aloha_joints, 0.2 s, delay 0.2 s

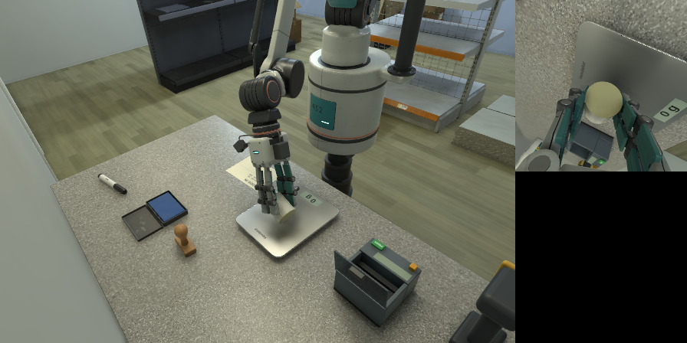R joints -20 46 151 20 71 -81, 637 309 81, 20 42 -89, -97 -7 -25, 48. Torso joints 257. Camera 1007 738 625, -47 -63 -62, -77 63 -7
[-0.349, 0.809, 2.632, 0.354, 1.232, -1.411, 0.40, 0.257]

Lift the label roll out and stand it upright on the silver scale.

[-0.421, 0.779, 2.595, 0.156, 1.226, -1.511, 0.32, 0.257]
